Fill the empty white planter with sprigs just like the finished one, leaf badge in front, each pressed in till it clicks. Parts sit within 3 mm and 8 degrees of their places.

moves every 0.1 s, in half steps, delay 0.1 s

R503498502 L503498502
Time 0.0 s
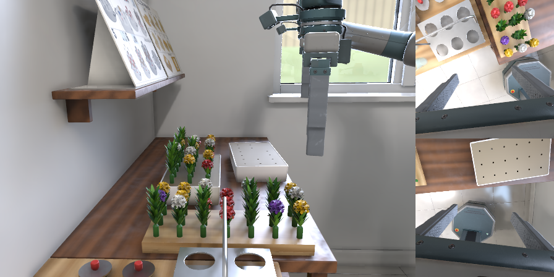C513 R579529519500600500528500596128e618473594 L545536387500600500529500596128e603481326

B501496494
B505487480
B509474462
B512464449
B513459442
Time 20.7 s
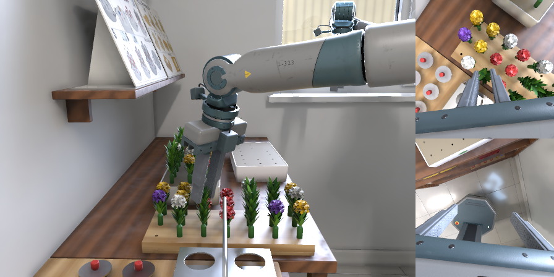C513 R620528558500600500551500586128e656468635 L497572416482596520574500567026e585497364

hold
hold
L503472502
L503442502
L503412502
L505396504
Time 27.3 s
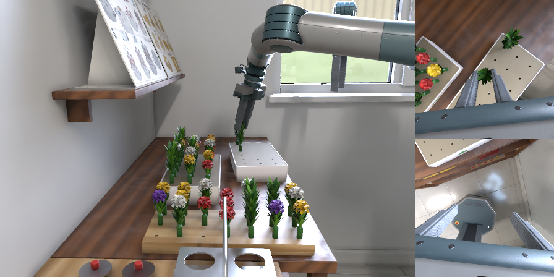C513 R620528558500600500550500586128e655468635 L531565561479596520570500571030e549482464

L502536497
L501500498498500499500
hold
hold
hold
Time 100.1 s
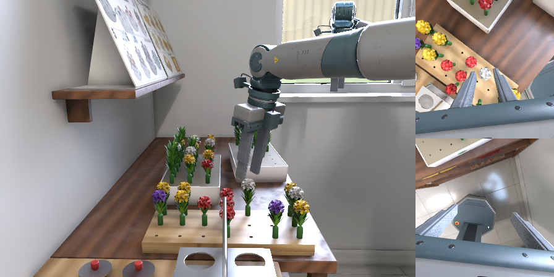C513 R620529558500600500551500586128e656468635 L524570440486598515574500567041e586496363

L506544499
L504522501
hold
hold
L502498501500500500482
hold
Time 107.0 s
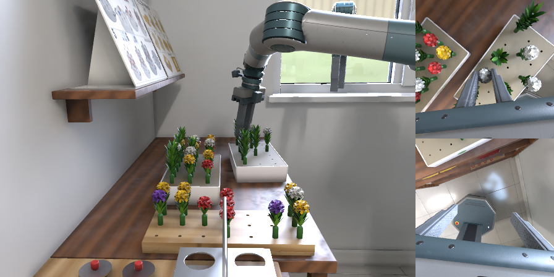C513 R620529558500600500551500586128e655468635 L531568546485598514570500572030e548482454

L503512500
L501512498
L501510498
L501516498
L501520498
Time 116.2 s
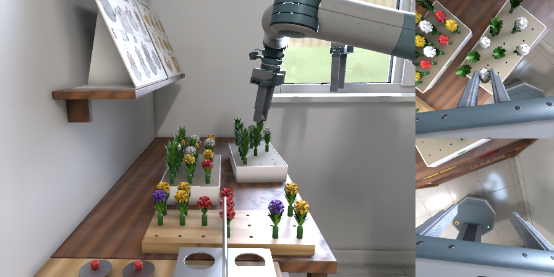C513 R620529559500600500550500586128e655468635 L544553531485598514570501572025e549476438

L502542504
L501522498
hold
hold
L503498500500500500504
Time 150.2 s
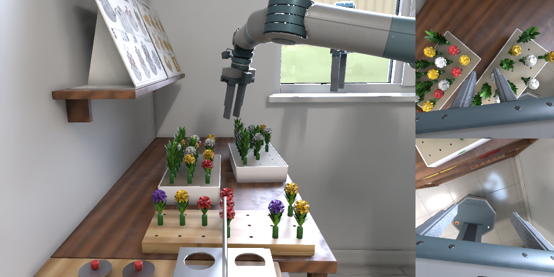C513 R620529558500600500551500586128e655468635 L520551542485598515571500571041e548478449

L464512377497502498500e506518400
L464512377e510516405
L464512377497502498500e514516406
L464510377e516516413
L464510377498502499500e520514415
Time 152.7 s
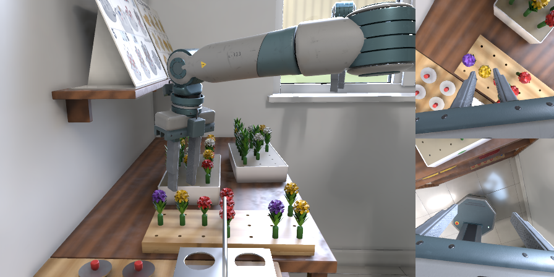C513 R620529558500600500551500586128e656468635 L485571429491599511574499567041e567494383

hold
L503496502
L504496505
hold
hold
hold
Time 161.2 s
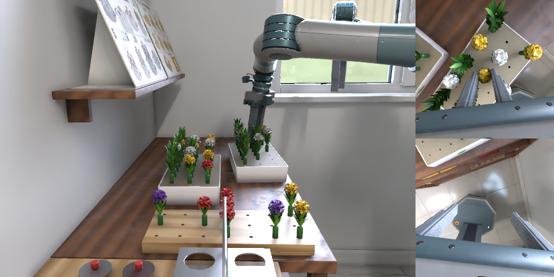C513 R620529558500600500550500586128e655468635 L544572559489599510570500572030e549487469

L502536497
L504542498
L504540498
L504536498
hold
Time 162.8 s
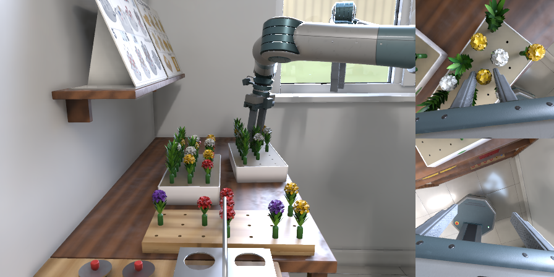C513 R620529559500600500551500586128e655468635 L544575559488599511569500572041e549488469

L502470497
L502446497
L501418498e505454496
L502398494e506446492
L502390470e504442471
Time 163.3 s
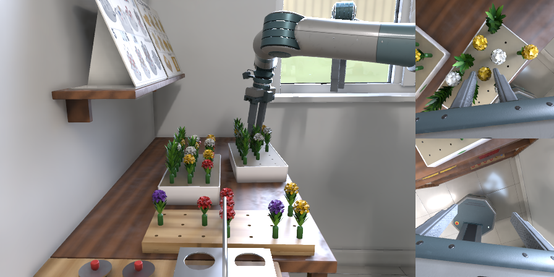C513 R620529558500600500550500586128e655468635 L544567559488599511569500572041e549484468

L505396439498502499500e501446441
L507426406498504499500e497460409
L507458381498506499500e495478388
L508490367498508499500e496500373
L509506363498510499500e499512368
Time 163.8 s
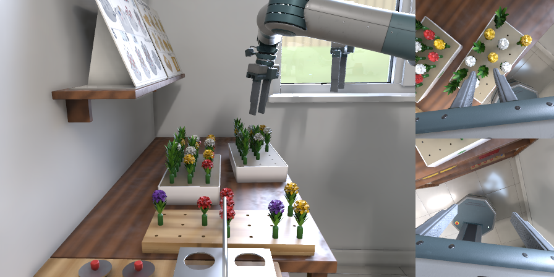C513 R620529559500600500550500586128e655468635 L545548545488599511571500571041e549473453

L509518363498512499500e505522368
L509522363498512499500e512526368
L510522364498512499500e521526367
L510520364498514499500e529528368
L509520365498514499500e538530367
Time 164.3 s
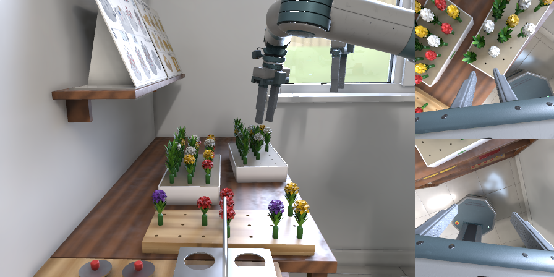C513 R620529558500600500551500586128e655468635 L546551515490599512577500564041e551476422

L509520365498514499500e546534370
L509520365498514499500e554536371
L509520365498514499500e564538371
L510522364498514499500e574542375
L509520365498512499500e580542383
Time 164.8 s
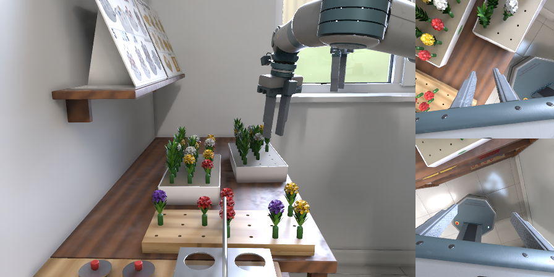C513 R620529558500600500551500586128e655468635 L548556484492599513583500555041e563484391

L511520367498512499500e586542392
L511520367498510499500
L511522367497508500500
L510528371497506500500
L508544397
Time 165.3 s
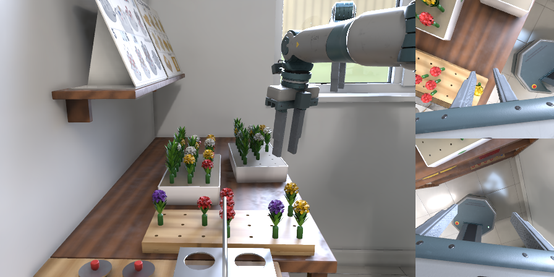C513 R620529558500600500551500586128e656468635 L549561454493599514588499548041e584494365

L506556428
L503544462
L503522485
hold
hold
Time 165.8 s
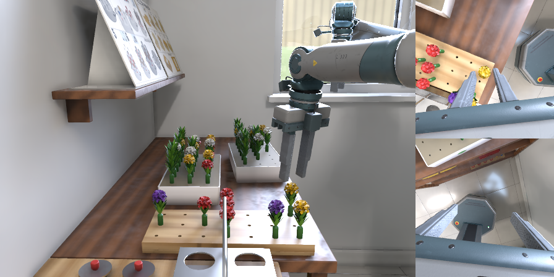C513 R620529558500600500551500586128e656468635 L550570439494599513589500546041e596499356

hold
hold
L502498501500502500500
L502512501
L500536503
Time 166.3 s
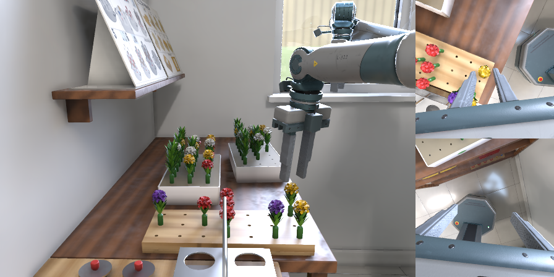C513 R620529558500600500550500586128e655468635 L550570439494599513589500546041e596499356

L502550501
L502546501
L502532501
hold
hold
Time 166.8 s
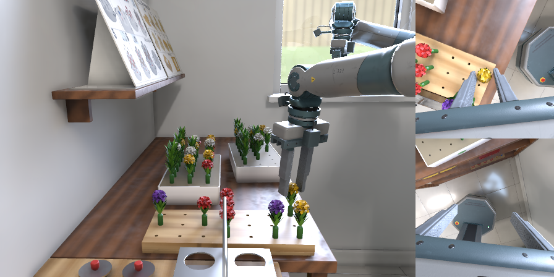C513 R620529558500600500551500586128e655468635 L550580439494599513589500545041e595500357

hold
L503496500500500500483
hold
hold
L502498501
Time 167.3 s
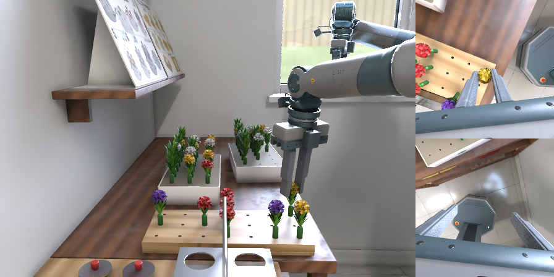C513 R620529558500600500551500586128e656468635 L550580439494599513589500545029e595500357

hold
hold
L503498502500500500496
hold
hold
L503498500502500501500
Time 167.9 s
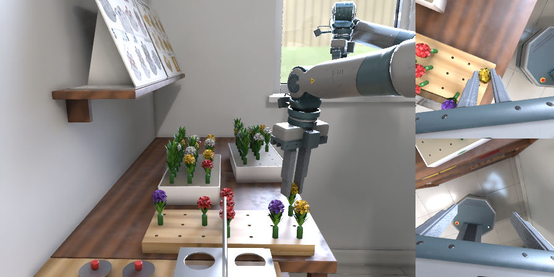C513 R620529558500600500551500586128e656468635 L550580439494599513589500546026e595500357

hold
hold
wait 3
L503498502
L502498504
hold
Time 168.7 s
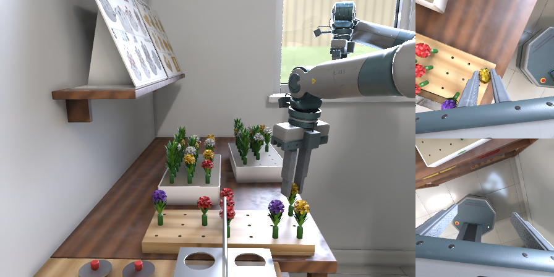C513 R620529558500600500551500586128e656468635 L550580439494599513589500546026e596500356

hold
hold
L503470502
L502444507
L505426531
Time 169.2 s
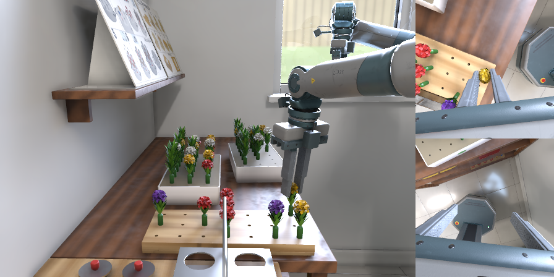C513 R620529558500600500551500586128e656468635 L550579439494599513589500546026e595500357

L509430559500498500500
L510446594498494499500
L512462615498490499500e405458579
L512472630500488500500
L512474633502486501500
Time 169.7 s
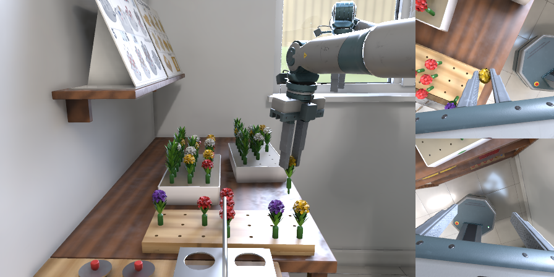C513 R620529558500600500551500586128e656468635 L551566453494599512588500548026e584495365

L515476632502486501500
L515476632500484500500
L514476634500484500500
L514476634501482498500e427462635
L514476634503482500500e439460638
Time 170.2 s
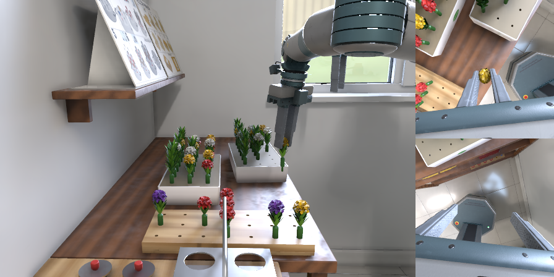C513 R620529558500600500550500586128e655468635 L553561483492599511581500558026e563485391

L513476631502482501500
L515476632502484501500
L515476632502486501500
L514478634502488501500e475476640
L513486628502490501500e484478637
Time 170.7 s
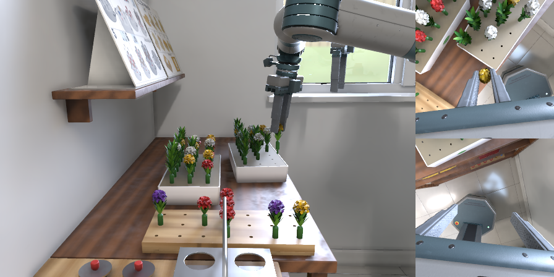C513 R620529558500600500550500586128e655468635 L556556512490599510573500568026e551478422

L512514603e489500611
L510542571
L506558536
L502552514
L502532501
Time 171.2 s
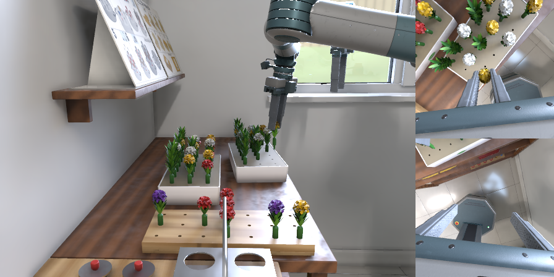C513 R620529559500600500550500586128e655468635 L558561534490599509570500572026e548478445

L501514498
hold
hold
hold
hold
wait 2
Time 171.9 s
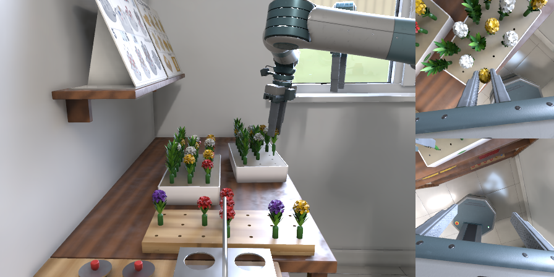C513 R620529558500600500551500586128e655468635 L558565534490599510570500572026e548481446

L502498497
hold
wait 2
L501498498500498500504
L500502500
L497506500
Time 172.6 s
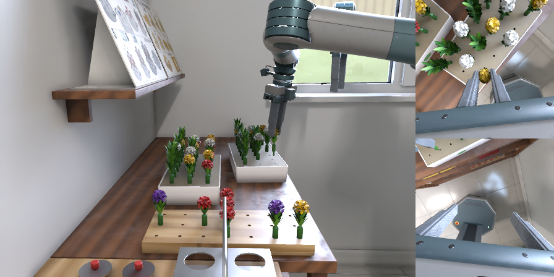C513 R620529558500600500551500586128e655468635 L558565533490599510570500572026e548481445

L496510502
L497510500500500500504
L500512500
L503512500
L503512500
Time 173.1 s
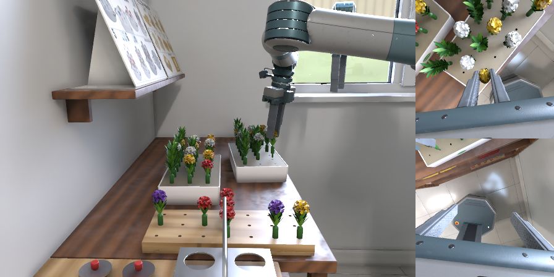C513 R620529558500600500551500586128e655468635 L557567534490599510569500572025e547482446

L503512500500502500504
L503512500
L501512498500500500490
L501512498500500500490
L501512498
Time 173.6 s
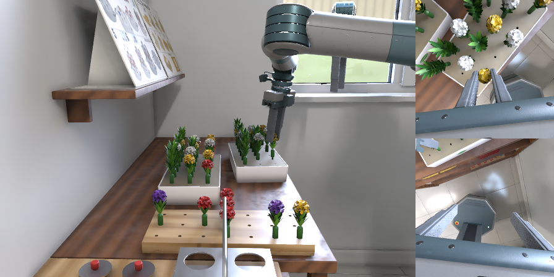C513 R620529558500600500551500586128e655468635 L557570534490599510570500572029e547484446

L503512500
L503512500
L503514500
L503518500e499504504
L503522500500500500500e500506507
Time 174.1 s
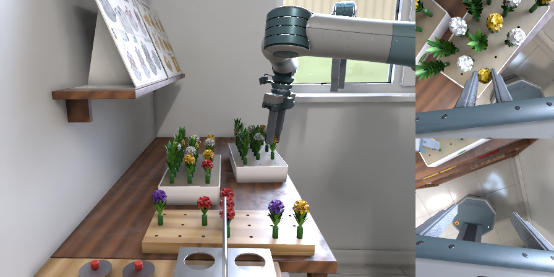C513 R620529558500600500550500586128e655468635 L557572534489599510570500572030e547486446

L501528498e498516506
L501532498e498520506
L501536498e498522506
L501540498e498522506
L503536500e498522506
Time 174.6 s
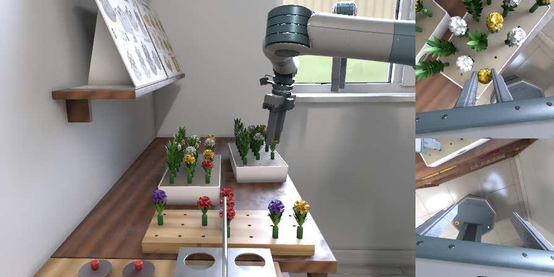C513 R620529558500600500550500586128e655468635 L557573534489599511570500572032e547485446

L503532500e498520506
Le498520506
hold
hold
hold
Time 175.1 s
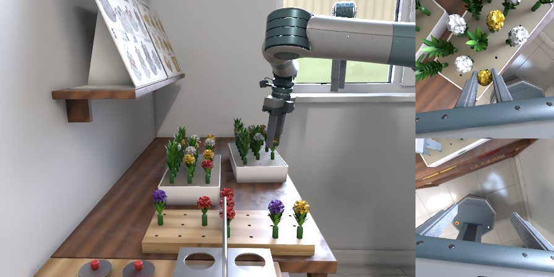C513 R620529558500600500551500586128e655468635 L557575534489599511570500572031e547487447

L504510498
L507500498
L507498498
L507498498500500500500
hold
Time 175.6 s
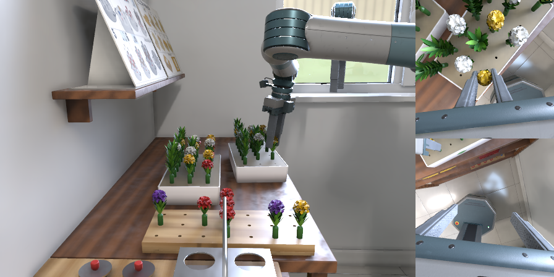C513 R620529559500600500551500586128e655468635 L557575534489599511570500572031e547487446

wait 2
L506496499498500499510
hold
L507494498
L507488498
L506468499
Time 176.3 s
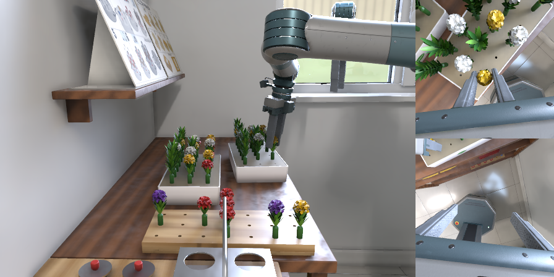C513 R620529558500600500550500586128e655468635 L557575534489599511570500572041e547487446

L502448497
L499436474
L496434445
L496454408e511476404
L494476382500502500500e517488379
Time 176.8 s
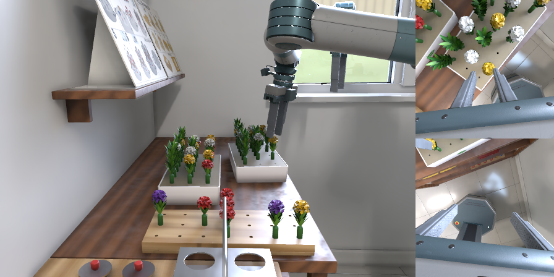C513 R620529559500600500551500586128e655468635 L557564528489599511569500572041e548481441

L493494366
L493500364502502501500
L493500364
L493500364502502501500
L493500364e564522358
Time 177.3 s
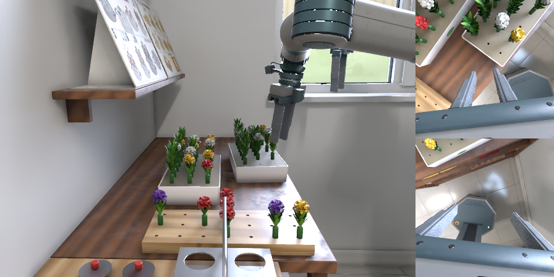C513 R620529558500600500551500586128e655468635 L555562499488599512571500571041e554482410

L493500364499504502500
L495500365499504502500
L495500365
L495500365502502501500
L495500365
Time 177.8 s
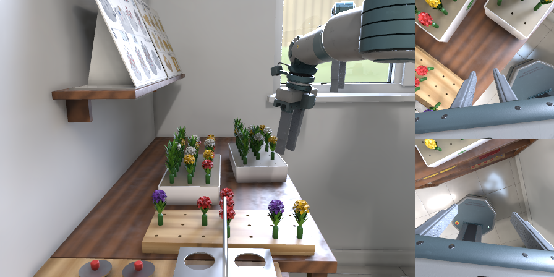C513 R620529558500600500551500586128e655468635 L553562468488598513572500569041e572489378

L493500364500502503500
L492500365499502502500
L493500366499502502500
L493500366499502502500e614550435
L493500364
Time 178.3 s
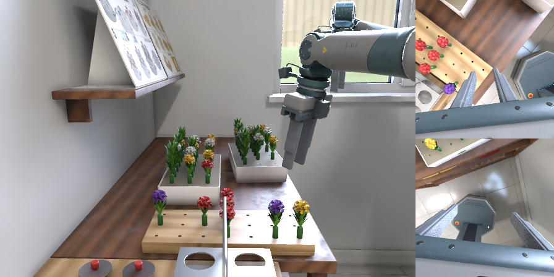C513 R620529558500600500551500586128e656468635 L551563438487598515574499568041e598500355

L494506369
L496528393
L498546424499500502500
L499540460
L502520484
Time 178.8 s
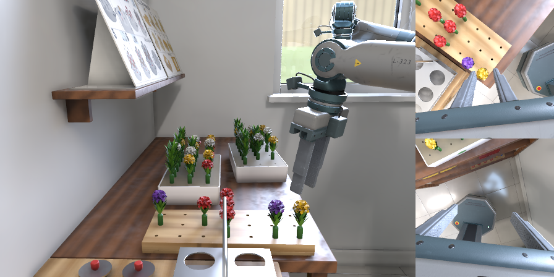C513 R620529558500600500551500586128e656468635 L549568414487598516574499567041e619508346

hold
hold
hold
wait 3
L502496504
hold
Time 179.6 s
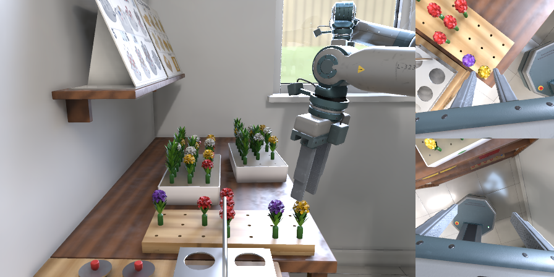C513 R620529558500600500550500586128e656468635 L549570413486598515574500567041e621509345

hold
L503498500
hold
L503502500
L500524500e496504502
L497548500e492504504
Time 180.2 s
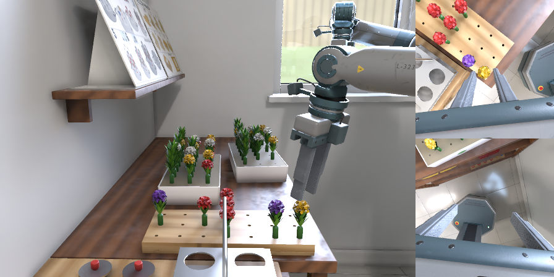C513 R620529558500600500551500586128e656468635 L549570413486598515574500567041e621509345

L497554500e493502502
L500542500e497500500
L503522500
hold
hold
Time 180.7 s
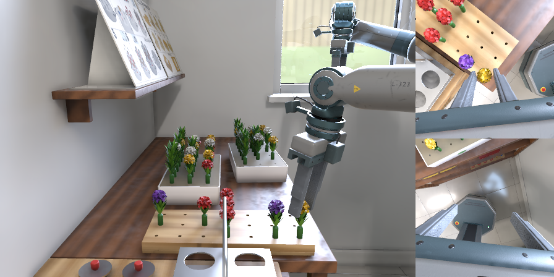C513 R620529558500600500551500586128e656468635 L549580413486598515574500567041e621509345

L502498501500500500483
hold
hold
hold
hold
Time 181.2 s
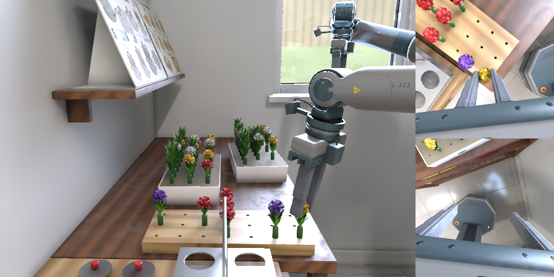C513 R620529558500600500551500586128e656468635 L549580413486598515574500567028e621509345

hold
L502470501500500500496
L502444507
L500428530
L501430560
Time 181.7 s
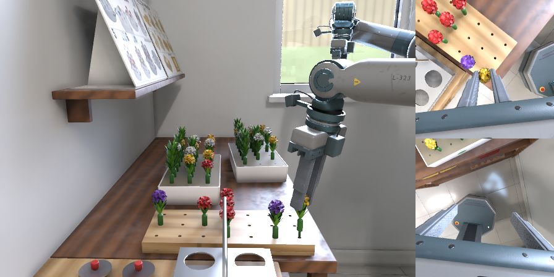C513 R620529558500600500551500586128e656468635 L548574413486598515574500567026e621509345

L499446596
L497462619
L499474630500498500500
L499478633
L501478634
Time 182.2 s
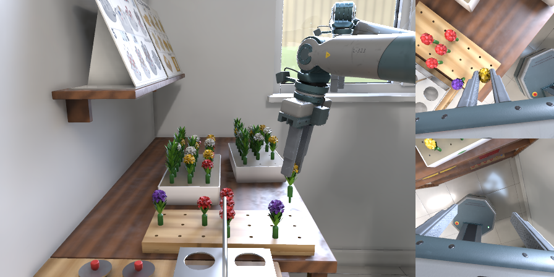C513 R620529558500600500551500586128e656468635 L548565436486598514573500568026e603502352

L500478636502498501500
L498478635502496501500e388446596
L498478635
L499476633501496498500
L499478633
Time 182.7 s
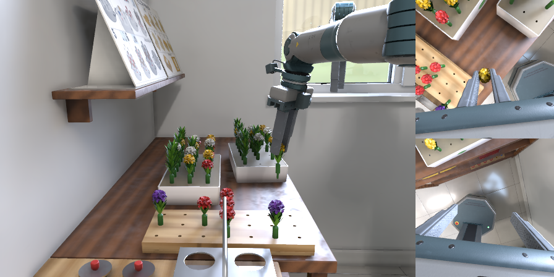C513 R620529558500600500550500586128e655468635 L547560466485598514572501570026e578491371

L499478633502498501500
L499478633502498501500e426456629
L499478633502498501500
L498478635
L500480636502498501500
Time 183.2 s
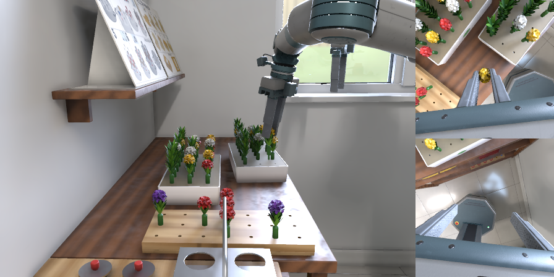C513 R620529558500600500550500586128e655468635 L546556496486598514570500571026e559480399

L499486630e461476632
L501516604
L501544573
L503558537
L502552514
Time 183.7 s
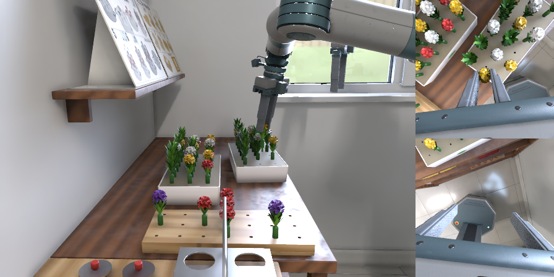C513 R620529559500600500550500586128e655468635 L545559519486598514570500572026e550477425

L502532501
L501514498
hold
hold
hold
hold
